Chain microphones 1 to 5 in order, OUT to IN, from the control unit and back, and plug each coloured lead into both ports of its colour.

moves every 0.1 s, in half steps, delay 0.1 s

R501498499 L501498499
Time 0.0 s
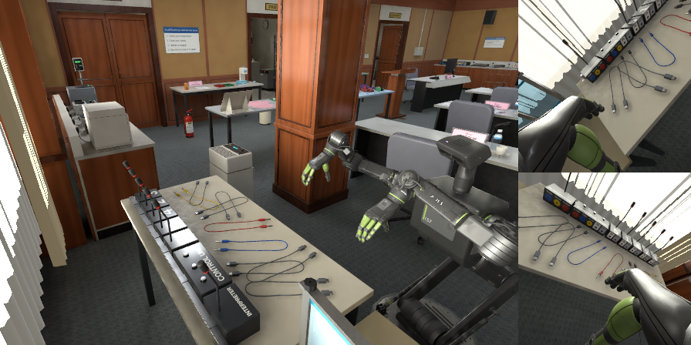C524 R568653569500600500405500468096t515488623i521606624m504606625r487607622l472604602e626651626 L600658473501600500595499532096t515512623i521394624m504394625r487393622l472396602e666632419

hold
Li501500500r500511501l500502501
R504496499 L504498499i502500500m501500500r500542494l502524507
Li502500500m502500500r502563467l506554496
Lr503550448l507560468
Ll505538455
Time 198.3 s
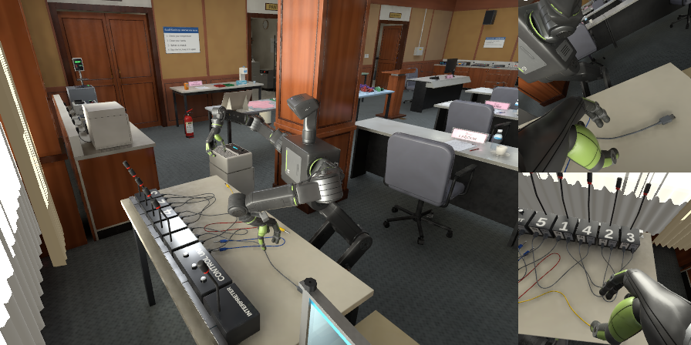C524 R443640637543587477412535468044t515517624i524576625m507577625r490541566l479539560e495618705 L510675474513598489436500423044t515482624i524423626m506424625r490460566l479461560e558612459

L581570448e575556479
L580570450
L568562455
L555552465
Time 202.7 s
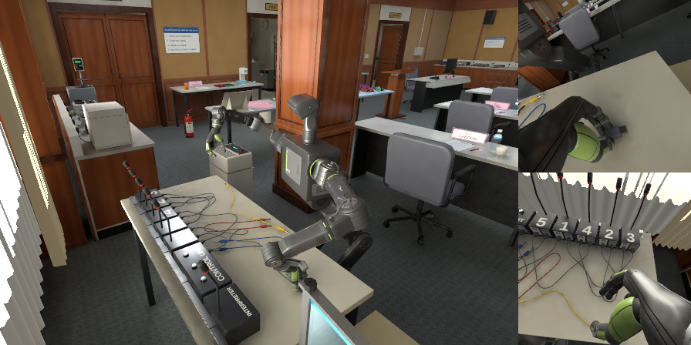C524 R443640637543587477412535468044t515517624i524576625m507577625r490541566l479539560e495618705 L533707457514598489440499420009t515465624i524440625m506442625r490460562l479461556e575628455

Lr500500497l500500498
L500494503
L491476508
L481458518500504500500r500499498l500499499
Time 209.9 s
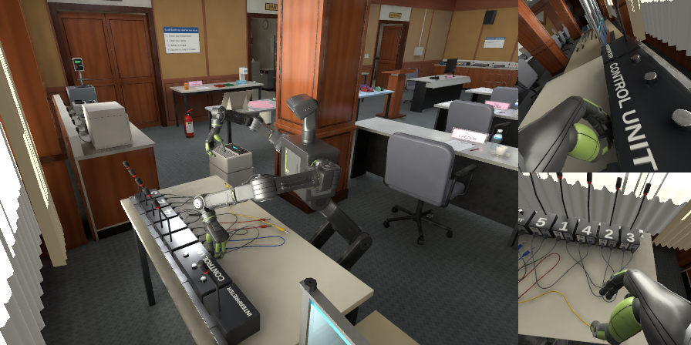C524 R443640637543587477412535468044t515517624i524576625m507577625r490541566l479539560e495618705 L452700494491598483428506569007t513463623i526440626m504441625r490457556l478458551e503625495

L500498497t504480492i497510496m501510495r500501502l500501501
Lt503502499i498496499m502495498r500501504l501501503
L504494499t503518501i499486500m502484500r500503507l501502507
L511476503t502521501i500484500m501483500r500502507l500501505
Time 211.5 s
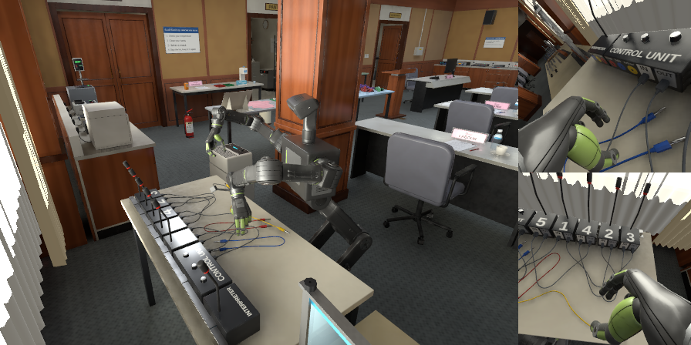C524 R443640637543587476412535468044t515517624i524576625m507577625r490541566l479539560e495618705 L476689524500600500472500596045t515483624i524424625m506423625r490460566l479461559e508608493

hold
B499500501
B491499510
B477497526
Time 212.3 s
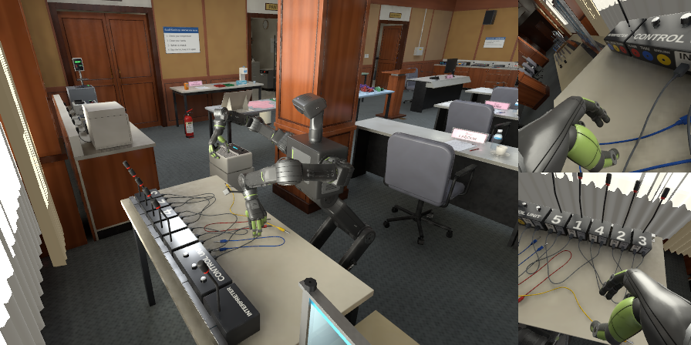C524 R451640630546587482416535458044t515517624i524576625m507577625r490541566l479539560e495619704 L496690521500600500461500592045t515483624i524424625m506423625r490460566l479461559e532608495

B460494545
B475496530
B491498512
hold
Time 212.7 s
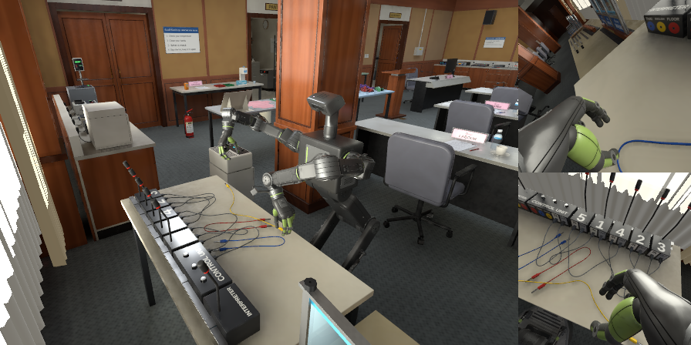C524 R464640624547587488422535447044t515517624i524576625m507577625r490541566l479539560e495618702 L523689523499600500449500586045t515483624i524424625m506423625r490460566l479461559e561608500

hold
hold
hold
hold
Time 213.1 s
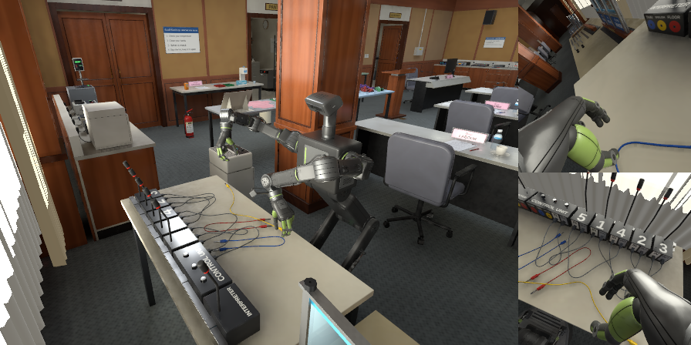C524 R461641623548587488423536447044t515517624i524576625m507577625r490541566l479539560e494618702 L521690522500600500448500586045t515483624i524424625m506423625r490460566l479461559e561608500

hold
hold
hold
hold
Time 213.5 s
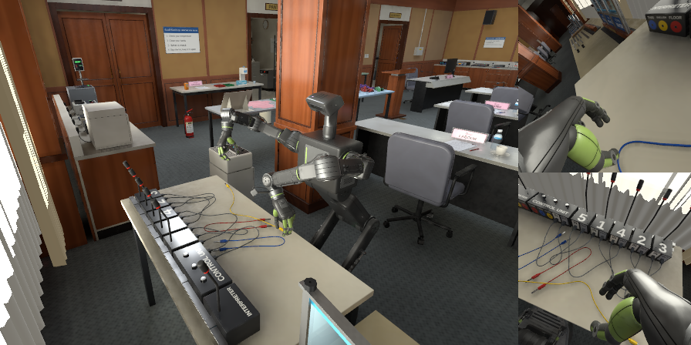C524 R462640623548587488423535447044t515517624i524576625m507577625r490541566l479539560e495618702 L522689522500600500448500586045t515483624i524424625m506423625r490460566l479461559e561608501

L503524503
L503550509500502500500
L503554509
L501542507
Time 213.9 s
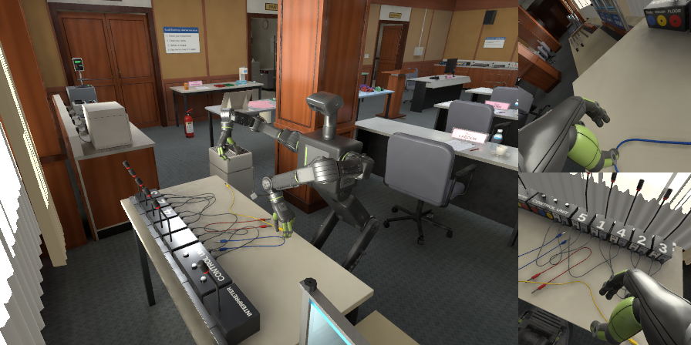C524 R462640623548587488423535447044t515517624i524576625m507577625r490541566l479539560e495618702 L522695523500600500449500586045t515483624i524424625m506423625r490460566l479461559e559612501

L503524503
hold
hold
hold
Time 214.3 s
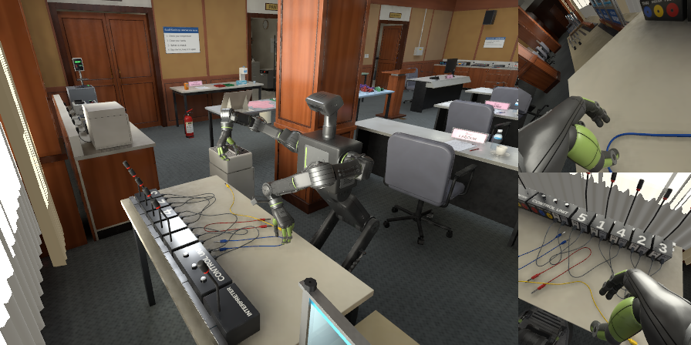C524 R462640623548587488423535447044t515517624i524576625m507577625r490541566l479539560e495618702 L522701524500600500449500586045t515483624i524424625m506423625r490460566l479461559e557616502

L501508499t500495500i500505500m500505500
L501520499501502501500
L501524499t500495500i500505500m500505500
L501520499500500500500t500496500i500505500m500505500
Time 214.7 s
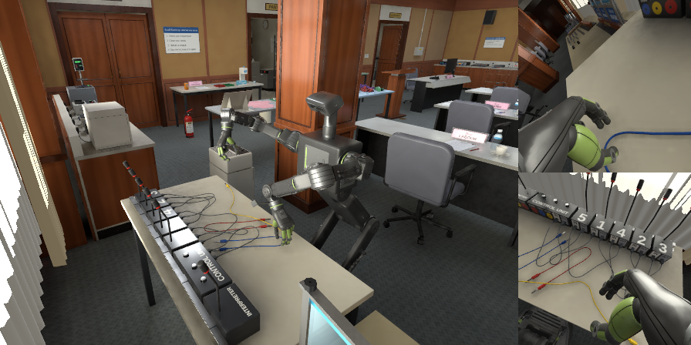C524 R462640623548587488423535447044t515517624i524576625m507577625r490541566l479539560e495618702 L522704524500600501450499587036t515479624i524428625m506428625r490460566l479461559e557617502

L503512500t500496500i500504500m500505500
L503506500t500496500i500505500m500505500
Lt500496500i500505500m500505500
L501500499t500496500i500505500m500505500
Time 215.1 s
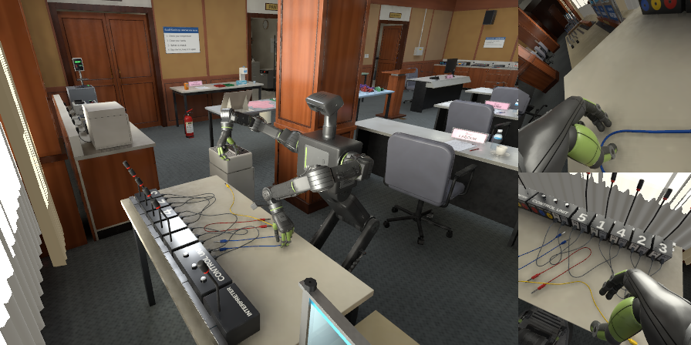C524 R462640623548587488423535447044t515517624i524576625m507577625r490541566l479539560e495618702 L522707524500600500450500586026t515475624i524434625m506434625r490460566l479461559e556619502

Lt500496500i500505500m500505500
Lt500495500i500505500m500505500
Lt500495500i500505500m500505500
Lt500495500i500505500m500505500
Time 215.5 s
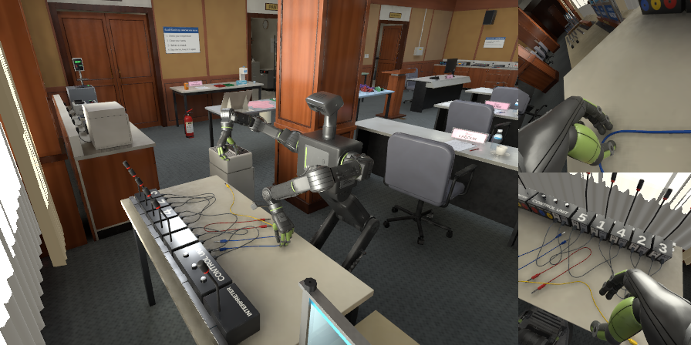C524 R462640623548587488423535447044t515517624i524576625m507577625r490541566l479539560e495618702 L522707524500600500450500586013t516469624i524441625m506441625r490460566l479461559e556619502

Lt499495500i500505500m500505500
L503498500t499495500i500505500m500505500
Lt500495500i500505500m500505500
Lt500495500i500506500m500505500
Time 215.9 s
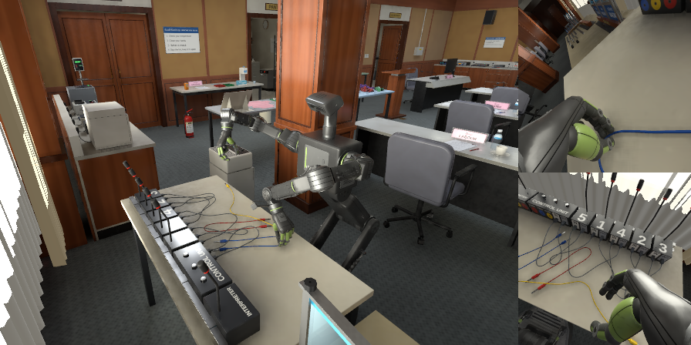C524 R462640623548587488423535447044t515517624i524576625m507577625r490541566l479539560e495618702 L522707524500600500450500586002t515463625i524446626m506446625r490460566l479461559e556619502

Lt500495500i500506499m500505500
Lt500495500i500505499m500505500
Lt500494500
Lt500493499
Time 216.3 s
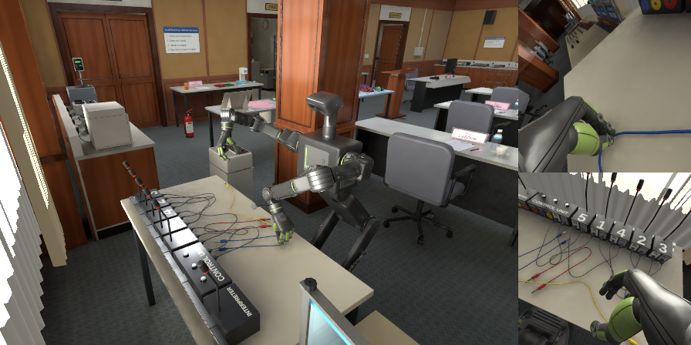C524 R462640623548587488423535447044t515517624i524576625m507577625r490541566l479539560e495618702 L522707524500600500450500586000t515460626i525452625m506451626r490460566l479461559e556619502

Lt500494498i498503499m500504498
Lt501487495i497506498m499507496r500500498l500500498
L509500494t502481492i497509496m499510494r500500497
L524500479t502481492i497509496r500500497l500500497
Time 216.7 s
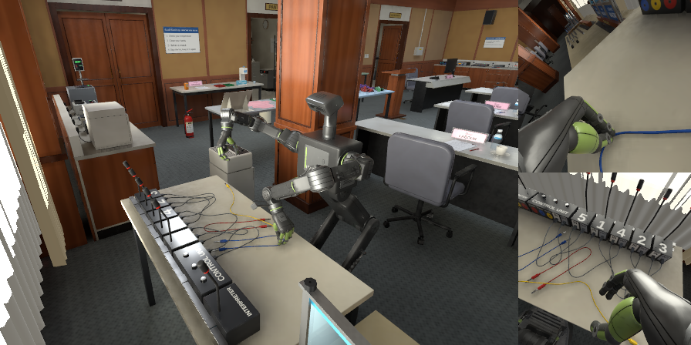C524 R462640623548587488423535447044t515517624i524576625m507577625r490541566l479539560e495618702 L522707524500600500450500586000t515457625i524453625m507452626r490460565l479461558e556619502

L540500463r500500497
L551500455r500500497l501499498
L554500452r500500497l501499498
L553500451r500500497l500499498
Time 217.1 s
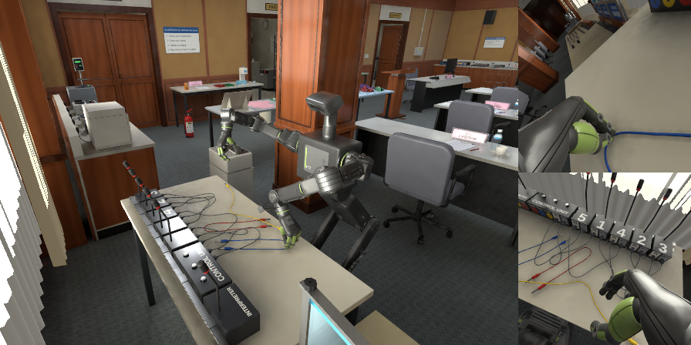C524 R462640623548587488423535447044t515517624i524576625m507577625r490541566l479539560e495618702 L530707516500600501450499586000t516458625i524452625m508452626r490460561l479460555e563618496

L551502449r500500497l500500498
L548502449l500500498
L550500448r500499498l500499498
L548502447
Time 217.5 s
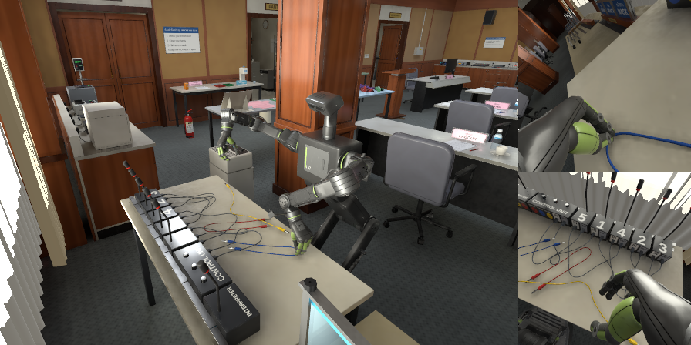C524 R462640623548587488423535447044t515517624i524576625m507577625r490541566l479539560e495618702 L540707505500600501450499586000t516458625i524453625m508452626r490460558l479460553e575616488

L547502445l500499499
L544502445r499499499
L543502444
L544502442r500499499l500500499
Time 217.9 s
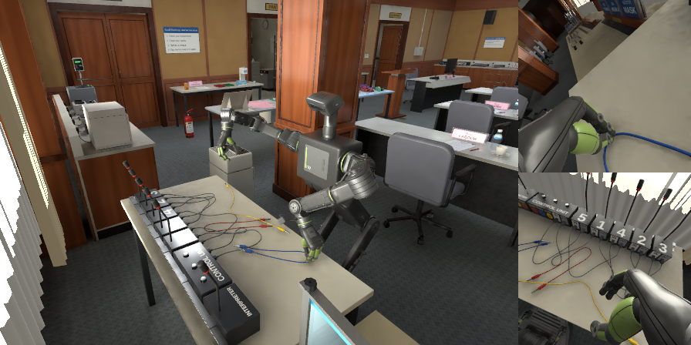C524 R462640623548587488423535447044t515517624i524576625m507577625r490541566l479539560e495618702 L550707493500600501450499586000t516458625i524453625m508452626r490459557l478458551e588615483

L544502442500498500500r500499499
L544502442r500498499
L541502442
L541502442
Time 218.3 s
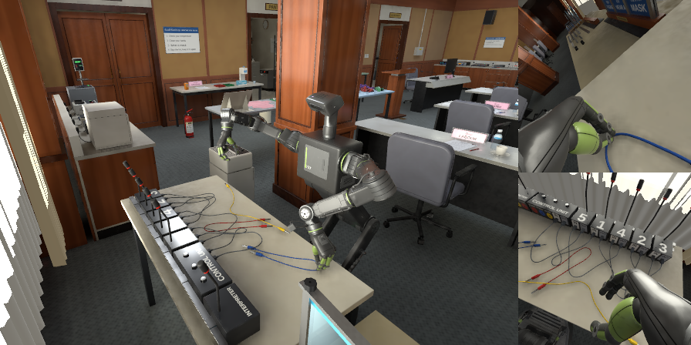C524 R462640623548587488423535447044t515517624i524576625m507577625r490541566l479539560e495618702 L559707481499600501449499586000t516458625i524453625m508452626r490457556l478458551e602615479

L540502447
L536502454
L527502465
L514502480
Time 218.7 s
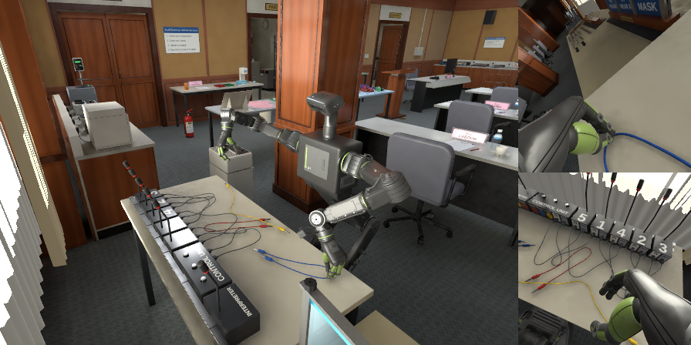C524 R462640623548587488423535447044t515517624i524576625m507577625r490541566l479539560e495618702 L566707471499600501449499586000t516458625i524453625m508452626r490457556l478458551e615616479

hold
hold
L501498499
Lt501489495i499503499m498504497r500501501l500501501e504508499
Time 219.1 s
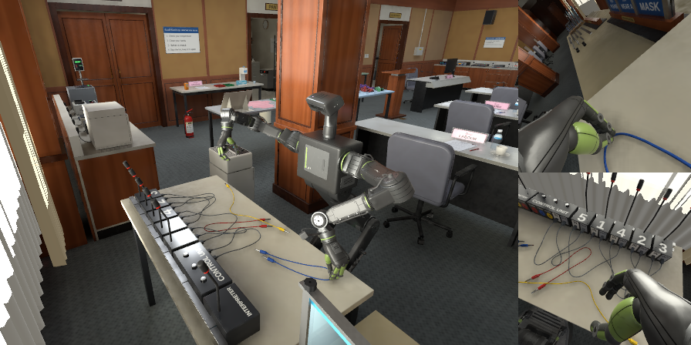C524 R462640623548587488423535447044t515517624i524576625m507577625r490541566l479539560e495618702 L567707470500600500449499586000t516458625i524453625m508452626r490457556l478458551e617617479

L501496499t500507499i501489501m499489499r500502504l501501503
L500492500t500522500i500475501m499475500r500501506l501502507e510512499
L499474501t500525501i500473501m500475501r500502508l501501505e517510500
L497454506i499481499m499483500e521508502
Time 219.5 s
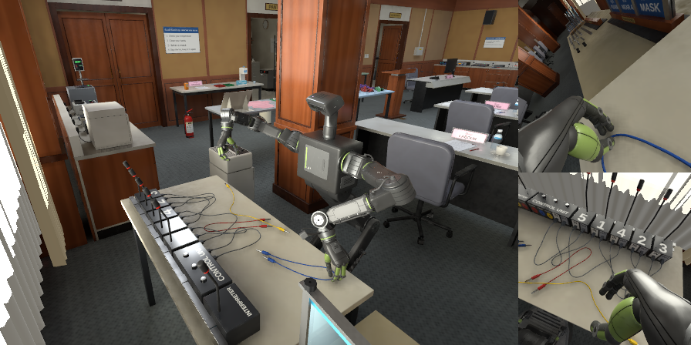C524 R462640623548587488423535447044t515517624i524576625m507577625r490541566l479539560e495618702 L567704470500600500449500586029t515475625i525431626m507431626r490459562l479460556e620619478

L491434511l500500502e521504502
L489428517r500500502e516496502
L489440517m500499500l500500502
L490460513
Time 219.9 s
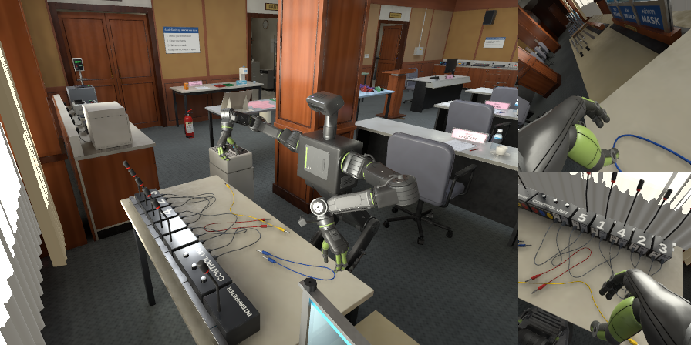C524 R462640623548587488423535447044t515517624i524576625m507577625r490541566l479539560e495618702 L565691472500600500449500586044t515483625i524423625m506424625r490460566l478460558e623618479

L494480506
L499492501
Ll500501501
hold
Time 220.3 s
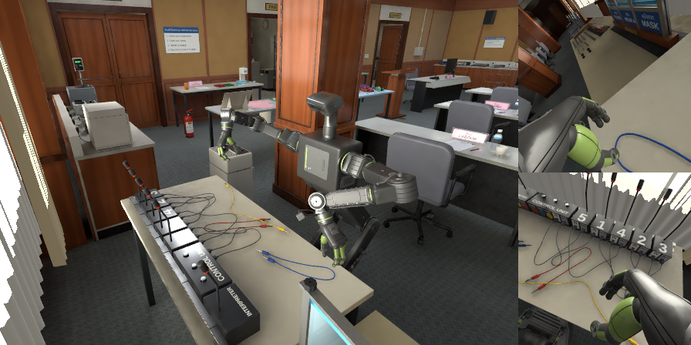C524 R462640623548587488423535447044t515517624i524576625m507577625r490541566l479539560e495618702 L564688473500600500449500586044t515483625i524423625m506424625r490460566l478461559e623617479

L501498501500502500500
L496498513500514500500
L489498525499528501500
L479496541499544501500
L470496552500558503500
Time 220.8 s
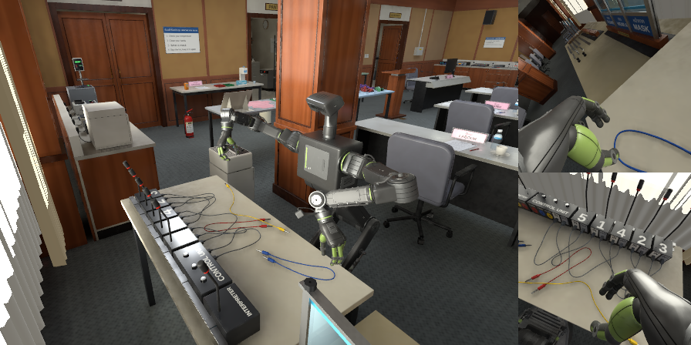C524 R462640623548587488423535447044t515517624i524576625m507577625r490541566l479539560e495618702 L562688477500600500462500593044t515483625i524423625m506424625r490460566l478461560e622617479

L467496558500566503500
L469496559500568503500
L470496558500566503500e510512499
L470496555500564503500e508512500
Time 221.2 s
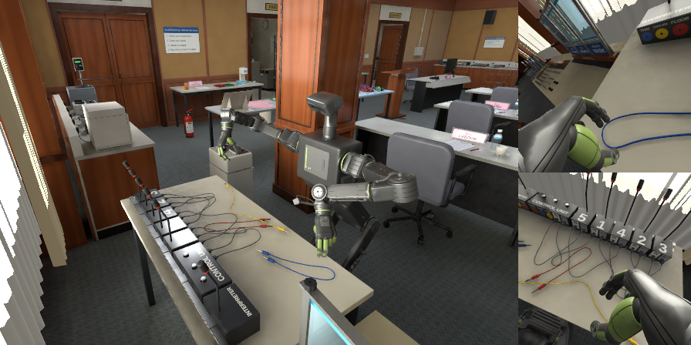C524 R462640623548587488423535447044t515517624i524576625m507577625r490541566l479539560e495618702 L555688488499600500505500600044t515483625i524423625m506424625r490460566l478461560e623617479

L474498548503554503500e507504501
L477498539503544503500
L481496532501530501500
L487498527501514501500
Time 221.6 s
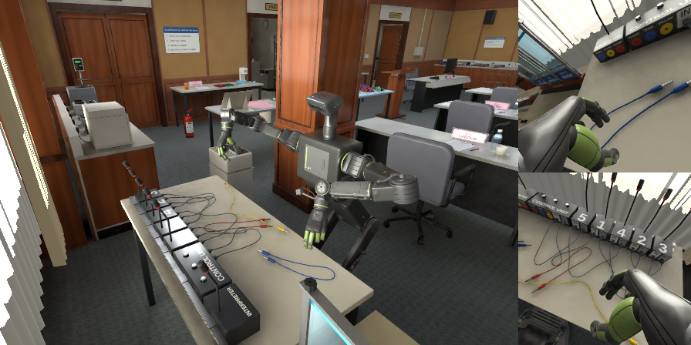C524 R462640623548587488423535447044t515517624i524576625m507577625r490541566l479539560e495618702 L549687499497600501545500589044t515483625i524423625m506424625r490460566l478461560e624618479

L494498514
L500498503500500500500
hold
hold
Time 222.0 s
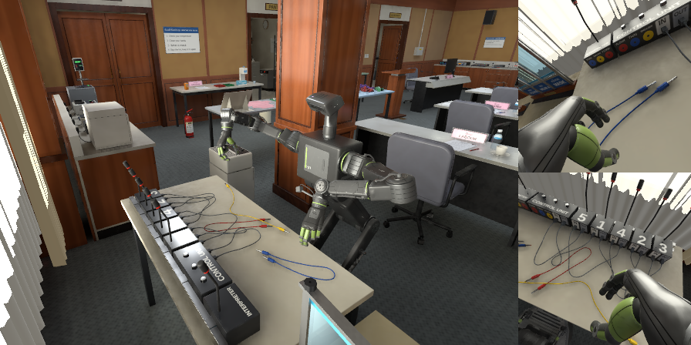C524 R462640623548587488423535447044t515517624i524576625m507577625r490541566l479539560e495618702 L547687502497600502550500586044t515483625i524423625m506424625r490460566l478461560e622618479

B504499500
B514495500
B528491499
B540487499
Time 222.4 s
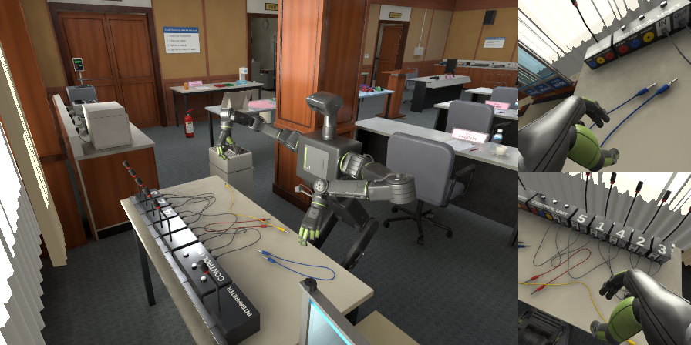C524 R460639622547587488423534447044t515517624i524576625m507577625r490541566l479539560e492618702 L545687501497600502550500586044t515483625i524423625m506424625r490460566l478461560e619618478

B548484499
L493502499 B550483500
B545484500
B536487499
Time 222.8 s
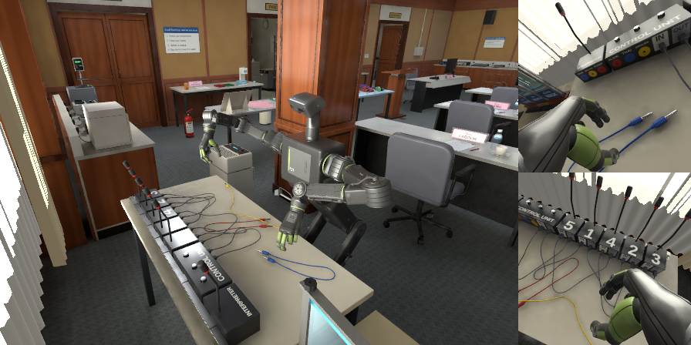C524 R437641616548587488423536447044t515517624i524576625m507577625r490541566l479539560e473618696 L521687495498600502551499586044t515483625i524423625m506424625r490460566l478461560e599618472

B524492499
B510497500
hold
hold
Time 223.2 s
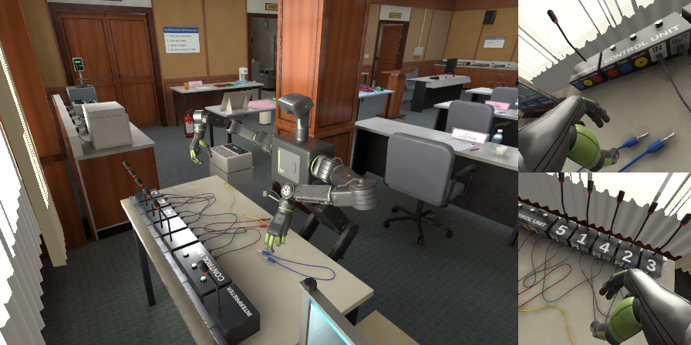C524 R428641614548587488423535447044t515517624i524576625m507577625r490541566l479539560e462618693 L513687493498600502551500586044t515483625i524423625m506424625r490460566l478461560e588618469

hold
hold
hold
hold
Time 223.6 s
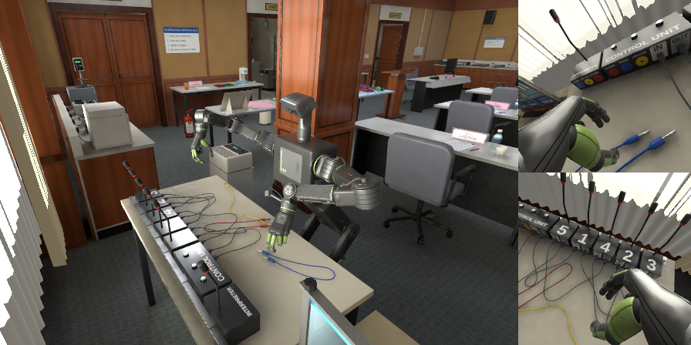C524 R429640614548587488423535447044t515517624i524576625m507577625r490541566l479539560e462618693 L514687493497600502551500586044t515483625i524423625m506424625r490460566l478461560e588618469

hold
hold
L503524503
L500550503500502500500
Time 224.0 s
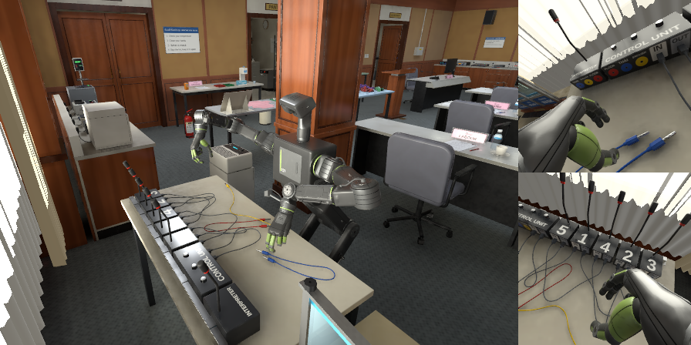C524 R429640614548587488423535447044t515517624i524576625m507577625r490541566l479539560e462618693 L513689493497600502551500586044t515483625i524423625m506424625r490460566l478461560e587619469

L500552503
L500542503e490534496
L501522501499502501500
L503506500
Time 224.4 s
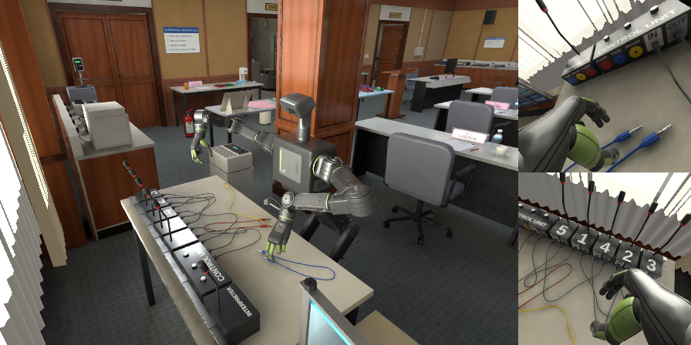C524 R429640614548587488423535447044t515517624i524576625m507577625r490541566l479539560e462618693 L513699494498600502552500585044t515483625i524423625m506424625r490460566l478461560e584624468

hold
hold
L496514504501492501500t500494499i500504500m500505500
L493530507501486501500
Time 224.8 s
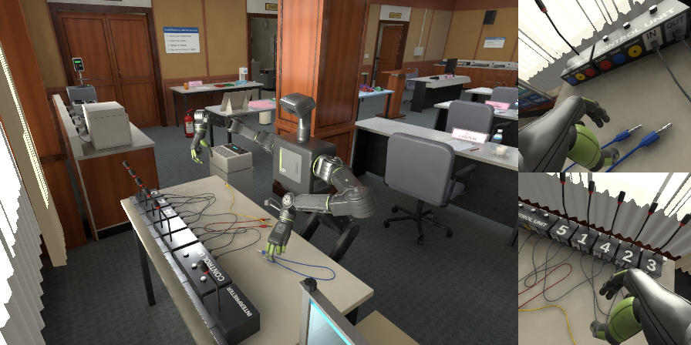C524 R429640614548587488423535447044t515517624i524576625m507577625r490541566l479539560e462618693 L513699494497600502552500586044t515483625i524423625m506424625r490460566l478461560e584625468

L493534507501488499500t500495500i500504501m500505500
L496530504500492500500t500497500i500504500m500505500
L500522503t500497500i500504500m500505500
L504514501t500496500i500505500m500505500
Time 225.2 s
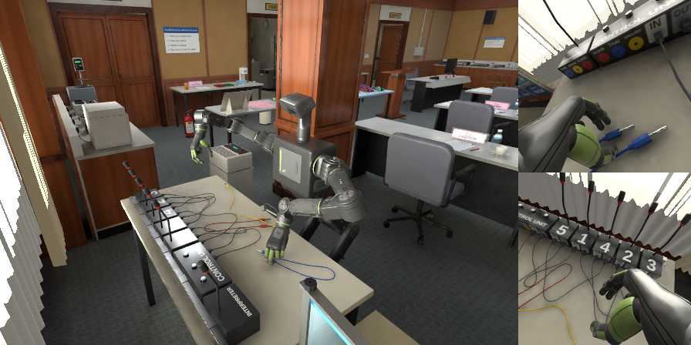C524 R429640614548587488423535447044t515517624i524576625m507577625r490541566l479539560e462618693 L511706495497600502545500590031t515476624i524429625m506431625r490460566l478461560e577628468

Li500504500m500505500
Lt499496500i500505500m500505500
Lt499496500i500505500m500505500
Lt500496500i500505500m500505500
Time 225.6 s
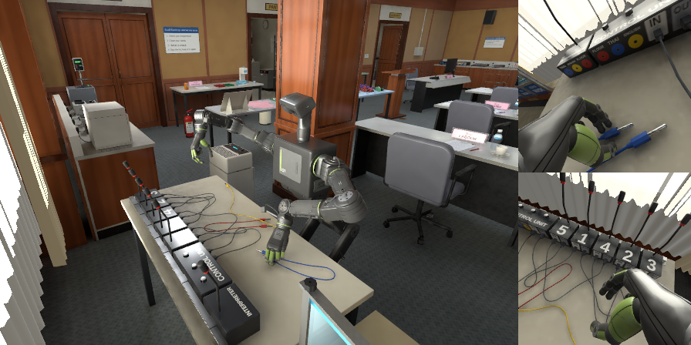C524 R429640614548587488423535447044t515517624i524576625m507577625r490541566l479539560e462618693 L511707495497600502545500590021t515472624i524435625m506438625r490460566l478461560e576629468

Lt500496500i500505500m500504500
Lt500495500i500505500m500505500
Lt500495500i500505500m500504500
Lt500495500i500505500m500505500
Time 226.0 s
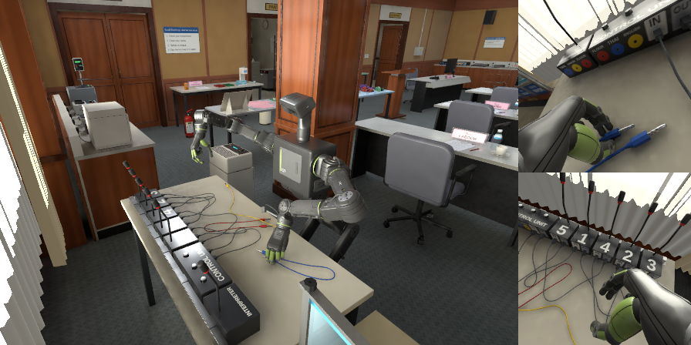C524 R429640614548587488423535447044t515517624i524576625m507577625r490541566l479539560e462618693 L512707495497600502545500590011t515468625i524442626m506443625r490460566l478461560e576629468

Lt500499500i500505500m500499500
Lt500494498i499502499m500501499
Lt501487496i499504498m500504498r500500498l501499498
Lt502481494i498507497m500508497r500500497
